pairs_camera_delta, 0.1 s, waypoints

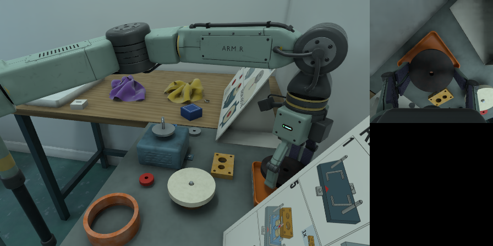R 209 99 462, 1 87 50, -79 31 -53, 93. Base. Camera 1185, -1 -87 -50

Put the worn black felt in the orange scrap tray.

position x=-1 y=+6 z=+4 rotation rx=+0.0 ry=+0.1 rz=-0.4 grip=-1 | base forward=+0 left=+0 turn_left=+0.0
